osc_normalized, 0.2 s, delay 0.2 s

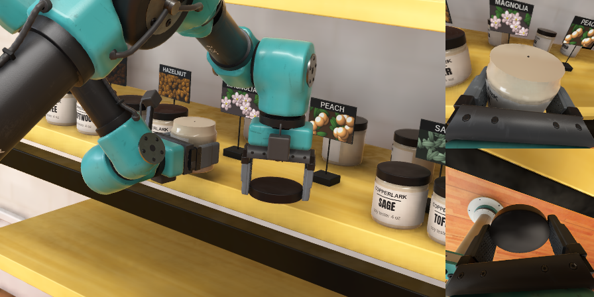R 727 -122 57, 0 0 -100, 64 -77 0, 82. L 761 114 54, 100 7 0, 7 -100 0, 80. Camera -61 -823 425, 66 69 -28, 74 -67 7

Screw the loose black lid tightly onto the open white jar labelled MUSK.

[-0.066, 0.127, 0.122, 0.000, -0.003, 0.326, -0.49, -0.085, -0.035, 0.007, 0.000, 0.002, -0.070, -0.49]
